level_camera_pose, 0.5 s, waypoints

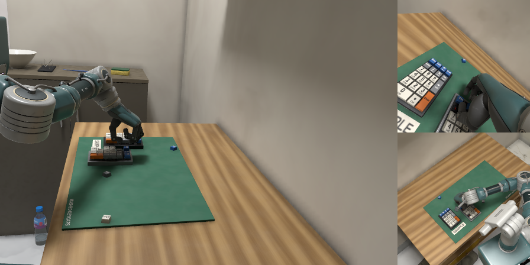R -197 415 1065, -8 100 0, 96 8 29, 9, tips 18 30 107, 17 65 110, 7 43 74, -10 40 66, -21 39 59. Base. Camera 463, 3 32 95, 100 -9 0
R451604516492600500596508529009t500500500i500500500m500500500r500500500l500500500 B500500500

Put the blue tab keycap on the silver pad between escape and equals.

R484605536499600501570500571008t500499500i500499498
